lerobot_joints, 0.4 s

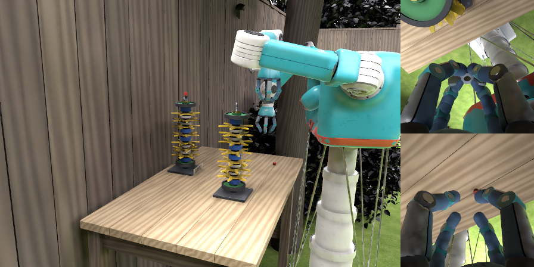R joints 67 104 -100 130 -100 50 45, 281 -442 171, 3 4 -100, -100 5 -3, 29, tips 0 -21 123, 21 0 123, 0 21 123, -21 0 123. L joints 97 31 -62 117 -75 96 22, 289 26 388, 0 0 -100, 7 -100 0, 11, tips 0 10 123, 10 0 122, 0 -15 124, -15 0 123. Torso joints 463. Base. Camera 316 1302 543, 17 -96 -22, -98 -17 1
{"right_j1.pos": 67.1, "right_j2.pos": 103.8, "right_j3.pos": -100.1, "right_j4.pos": 130.0, "right_j5.pos": -100.2, "right_j6.pos": 50.4, "right_j7.pos": 44.5, "right_grip.pos": 23, "right_thumb_x.pos": 0.0, "right_thumb_y.pos": -20.9, "right_thumb_z.pos": 123.3, "right_index_x.pos": 21.3, "right_index_y.pos": 0.0, "right_index_z.pos": 123.3, "right_middle_x.pos": 0.0, "right_middle_y.pos": 21.2, "right_middle_z.pos": 122.8, "right_ring_x.pos": -21.3, "right_ring_y.pos": 0.0, "right_ring_z.pos": 123.3, "left_j1.pos": 97.4, "left_j2.pos": 30.8, "left_j3.pos": -62.1, "left_j4.pos": 117.2, "left_j5.pos": -75.4, "left_j6.pos": 96.2, "left_j7.pos": 22.1, "left_grip.pos": 9, "left_thumb_x.pos": 0.0, "left_thumb_y.pos": 9.5, "left_thumb_z.pos": 123.2, "left_index_x.pos": 9.8, "left_index_y.pos": 0.0, "left_index_z.pos": 121.6, "left_middle_x.pos": 0.0, "left_middle_y.pos": -15.1, "left_middle_z.pos": 123.8, "left_ring_x.pos": -15.1, "left_ring_y.pos": 0.0, "left_ring_z.pos": 123.4, "t1.pos": 463.5, "forward.pos": 0.0, "left.pos": 0.0, "turn_left.pos": 0.0}

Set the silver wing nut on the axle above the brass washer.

{"right_j1.pos": 62.8, "right_j2.pos": 93.9, "right_j3.pos": -111.2, "right_j4.pos": 132.7, "right_j5.pos": -122.8, "right_j6.pos": 45.3, "right_j7.pos": 54.2, "right_grip.pos": 23, "right_thumb_x.pos": 0.0, "right_thumb_y.pos": -21.0, "right_thumb_z.pos": 123.3, "right_index_x.pos": 20.9, "right_index_y.pos": 0.0, "right_index_z.pos": 123.6, "right_middle_x.pos": 0.0, "right_middle_y.pos": 21.4, "right_middle_z.pos": 122.9, "right_ring_x.pos": -21.1, "right_ring_y.pos": 0.0, "right_ring_z.pos": 123.5, "left_j1.pos": 100.4, "left_j2.pos": 30.4, "left_j3.pos": -63.2, "left_j4.pos": 97.2, "left_j5.pos": -75.9, "left_j6.pos": 100.0, "left_j7.pos": 17.6, "left_grip.pos": 0, "left_thumb_x.pos": -1.0, "left_thumb_y.pos": -6.5, "left_thumb_z.pos": 113.2, "left_index_x.pos": -8.1, "left_index_y.pos": -3.0, "left_index_z.pos": 110.6, "left_middle_x.pos": -4.0, "left_middle_y.pos": 13.9, "left_middle_z.pos": 104.8, "left_ring_x.pos": 12.9, "left_ring_y.pos": -2.0, "left_ring_z.pos": 105.4, "t1.pos": 463.6, "forward.pos": 0.2, "left.pos": 0.0, "turn_left.pos": 0.0}
